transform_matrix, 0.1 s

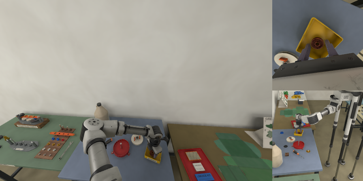R 619 -127 24, 0 0 -100, -91 -41 0, 51. Base. Camera 261 -1 748, 87 -1 -49, -1 -100 0
matrix: 0.409 -0.912 -0.003 0.619 -0.912 -0.409 0.001 -0.127 -0.002 0.002 -1.000 0.024; gripper: 0.051
base: 0.000 0.000 0.000

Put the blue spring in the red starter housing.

matrix: 0.393 -0.920 -0.002 0.621 -0.920 -0.393 0.001 -0.127 -0.002 0.002 -1.000 0.059; gripper: 0.057
